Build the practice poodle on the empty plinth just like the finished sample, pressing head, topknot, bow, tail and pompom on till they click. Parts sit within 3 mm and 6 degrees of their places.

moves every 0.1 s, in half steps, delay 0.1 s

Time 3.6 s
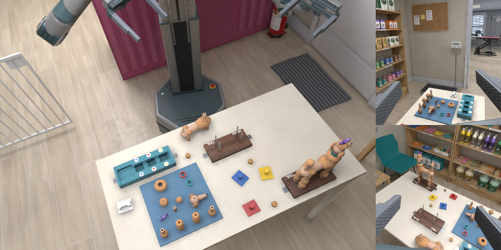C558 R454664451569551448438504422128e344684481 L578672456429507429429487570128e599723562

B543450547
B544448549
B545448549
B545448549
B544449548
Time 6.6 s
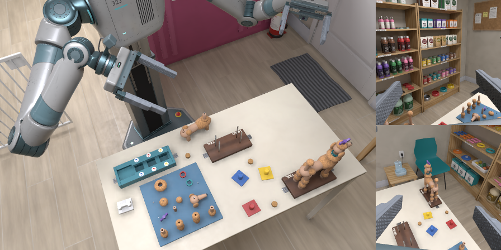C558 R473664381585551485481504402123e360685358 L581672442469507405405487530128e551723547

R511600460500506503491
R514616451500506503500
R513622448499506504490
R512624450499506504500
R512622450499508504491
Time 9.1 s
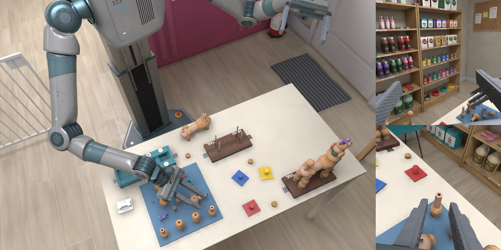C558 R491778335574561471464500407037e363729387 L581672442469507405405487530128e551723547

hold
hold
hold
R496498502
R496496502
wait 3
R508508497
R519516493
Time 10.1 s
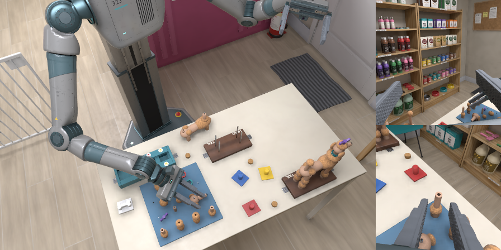C558 R491778335574561471463500407037e362729387 L581672442469507405405487530128e551723547

R533528489
R542532486
R543534484
R540532484
R529524488499502502500
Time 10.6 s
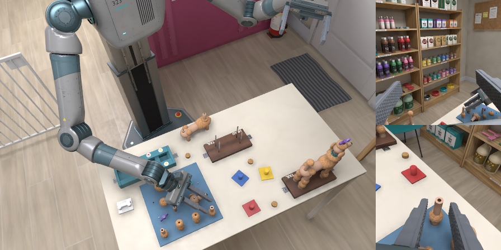C558 R499785332574561471464500407037e371730386 L581672442469507405405487530128e551723547

R519518493
hold
hold
hold
hold
R499498502501500498463
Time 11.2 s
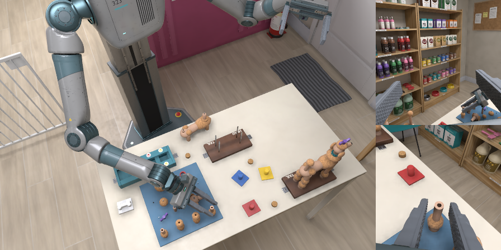C558 R503788331573561470463500407037e377731387 L581672443469507405405487530128e551723547

hold
hold
R497498500
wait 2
R497476500
R497454500
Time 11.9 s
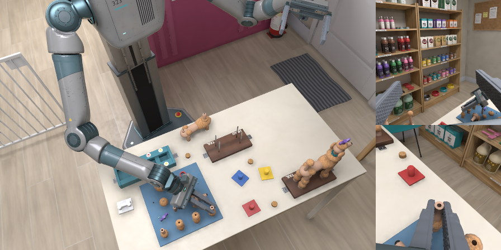C558 R503788331574561471463500407013e378731387 L581672443469507405405487530128e551723547

R497424503e486480480
R498410511500496500500
R502402531500490500500
R506408558500480500500
R512420587500472500500
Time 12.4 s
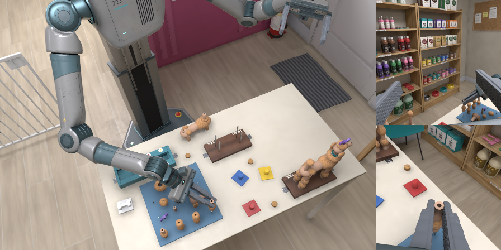C558 R503771334574561473466500406013e374727383 L581672442469507405405487530128e551723547

R512434608500464500500
R513444622501460498500
R512448627501458498500
R515452629501458498500
R514456631500458500500
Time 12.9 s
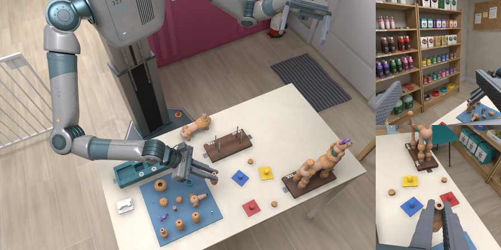C558 R506758357579561493491500400013e369722379 L581672443469507405405487530128e551723547

R513474622500464500500
R511492610500472500500
R506504585503482500500
R504508556501490498500
R501504530501494498500
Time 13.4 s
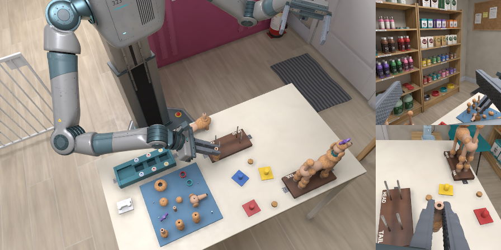C558 R509755381579561510513500401013e371721378 L581672443469507405405487530128e551723547

hold
hold
hold
R511496515
R526496531e533508505
R546496553
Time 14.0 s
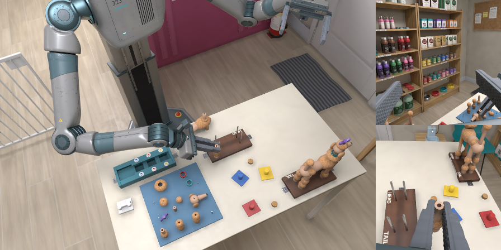C558 R510755383579561512515500401013e372723379 L581672442469507405405487530128e551723547

R560496568
R571494580
R575494584
R575494584
R572494581
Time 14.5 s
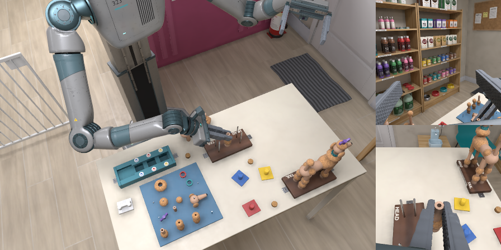C558 R523755398578561512515500401013e386728384 L581672443469507405405487530128e551723547

R563496573
R554498563
R537506543
R520514526
R506520511
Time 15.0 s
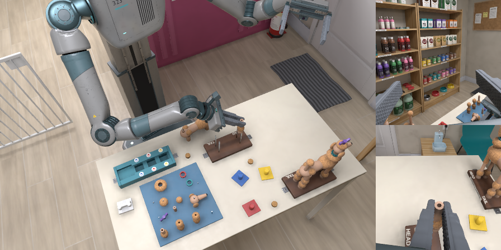C558 R537755412578561512515500401013e401733393 L581672443469507405405487530128e551723547

R499524504
R497524503
R497524503e500502503
R499520502
R497516500
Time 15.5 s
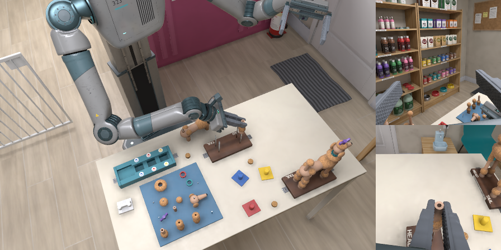C558 R538760414579561512515500401013e402734396 L581672442469507405405487530128e551723547

hold
hold
hold
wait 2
R496514502
R496532502
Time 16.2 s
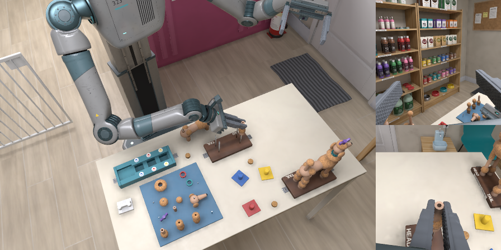C558 R538763414579560512515500401013e401735396 L581672443469507405405487530128e551723547

R496554502
R496566502
R496574502
R496574502
R496566502
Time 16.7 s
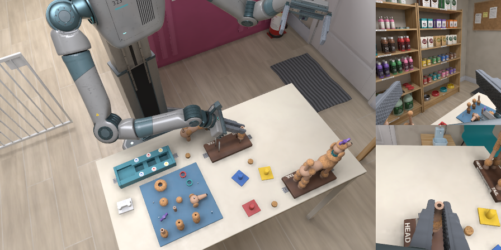C558 R538772414579560512515500401013e400737399 L581672443469507405405487530128e551723547

R496552502
R496536502
R496522502
hold
hold
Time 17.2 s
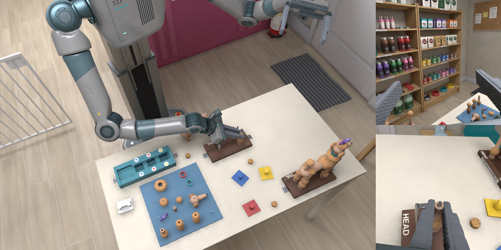C558 R538785414579561512515500401013e400739402 L581672443469507405405487530128e551723547

hold
R496498502500500500515
hold
hold
hold
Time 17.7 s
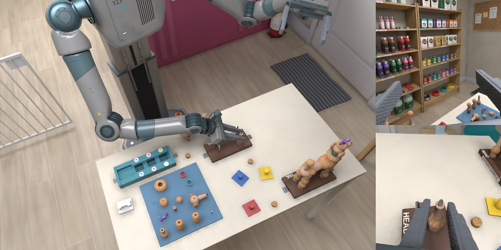C558 R538786414579561512515500401028e400739402 L581672443469507405405487530128e551723547

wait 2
R496476499499500504500
R491450498499500510500e513482476
R479424490498502514500e510474464
R466418475497506516500e501470459
R441436449498512511500
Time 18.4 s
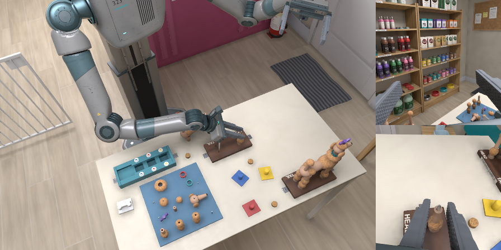C558 R537781414577563512515500401028e401737399 L581672443469507405405487530128e551723547

R421462423499520504503
R403486408500524500500
R397494402498524499500
R396494400500524497500
R399494399500526497500
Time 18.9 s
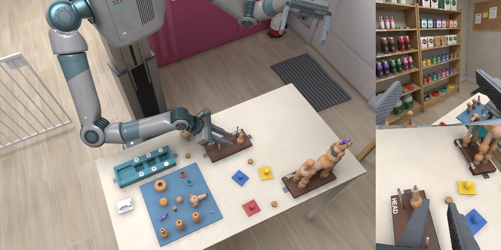C558 R521771398574568500501500400031e387735393 L581672442469507405405487530128e551723547

R399496399500526497500e403490487
R399496399497526497500e404486488
R396496400497526497500
R396496400498526496503
R396494400500526497500
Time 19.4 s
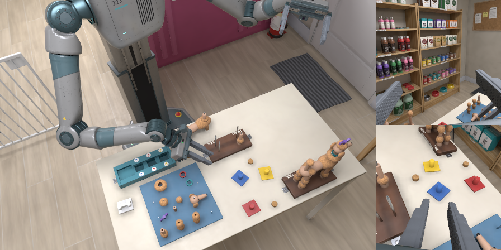C558 R499770376573566486482499402031e365733391 L581672443469507405405487530128e551723547

R396496400500526497500
R396494400500526497500e420472497
R396496400497526497500e422470498
R395494398497526497500
R396496400497526497500
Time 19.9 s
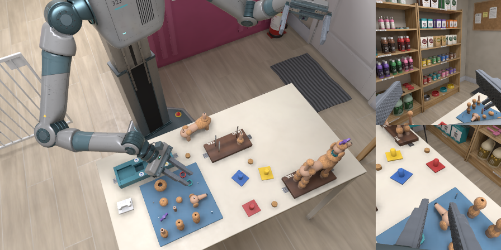C558 R477769354571565472463500407034e346728390 L581672443469507405405487530128e551723547

R395496401500526497500
R395494401500526497500
R394494400500526497500e446466501
R399498402497526497503e455470500
R423520412497522497500e477486502
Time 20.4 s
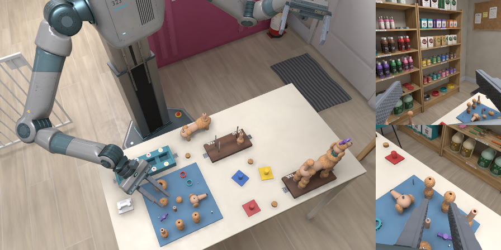C558 R455769332565563458446500416034e332721391 L581672442469507405405487530128e551723547

R451544428498516499500e502506504
R477550451
R497542473
R504524490
hold
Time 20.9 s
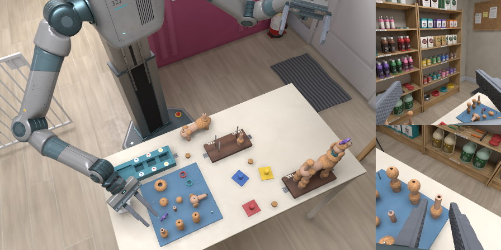C558 R445776317561562451438500422037e330721392 L581672442469507405405487530128e551723547

hold
hold
hold
hold
R505510494
R515520486
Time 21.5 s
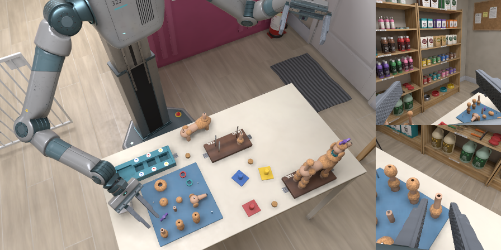C558 R445778317561562451437500422037e331722392 L580672442469507405405487530128e551723547

R526530480
R532534475
R534536474
R531532474
R524526481
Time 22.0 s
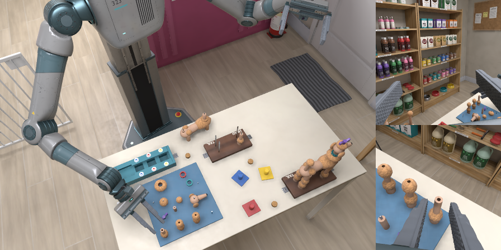C558 R451784312561562451437500422037e339725390 L581672442469507405405487530128e551723547

R517516486
R508508494
hold
hold
hold
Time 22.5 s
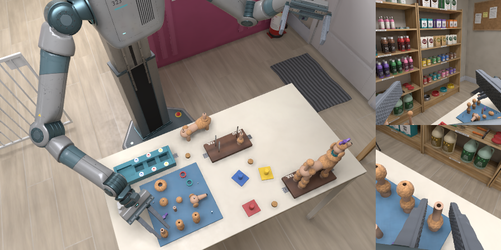C558 R455788309561562451437500422037e345726389 L581672442469507405405487530128e551723547

R499498502500500500462
hold
hold
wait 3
R497476500
R499450502
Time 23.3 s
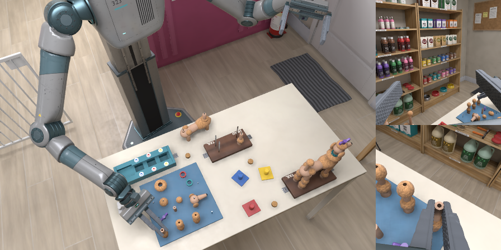C558 R455788309561562451437500422013e345726389 L581672442469507405405487530128e551723547

R500420503e480476483
R503402508e480470480
R510392519e483472480
R522390535e493478483
R533392550e503488487
